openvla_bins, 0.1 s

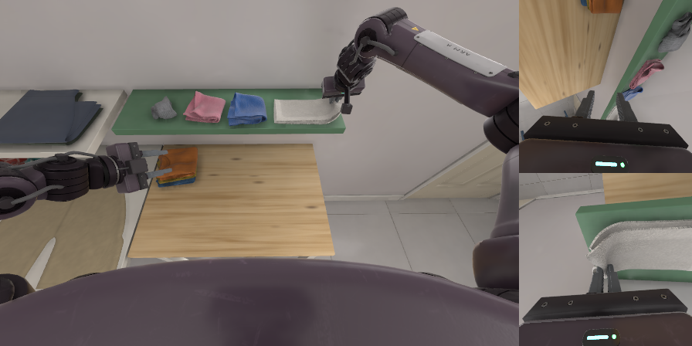R 259 -255 660, 14 3 99, -99 5 14, 7. L -265 -31 527, 44 -20 88, -17 -98 -14, 40. Base. Head 0 58. Camera 838, 0 -53 -85

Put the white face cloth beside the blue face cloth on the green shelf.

125 125 124 128 133 125 18 128 128 128 128 128 128 92 128 128 128 128 128
